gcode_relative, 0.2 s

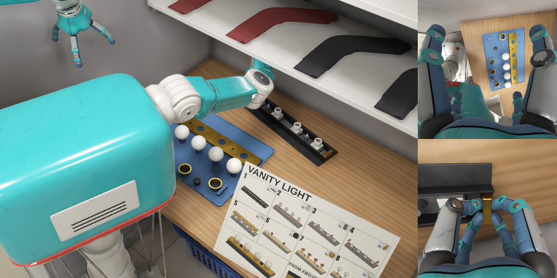R 318 -749 43, 14 3 -99, 80 -59 9, 15, tips 0 -14 122, 14 0 122, 0 14 122, -15 0 122. L 273 -140 510, 32 -19 -93, 78 -50 37, 126, tips 0 73 123, 73 0 123, 0 -73 123, -73 0 123. Base. Camera -698 70 1157, 58 -36 -73, -51 -86 2

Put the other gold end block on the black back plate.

T1 G91 G1 X-0.6 Y0.8 Z-3.4 A0.0 B0.0 C0.0 S0.7
T1 M100 (index) 0.0 0.0 -0.9
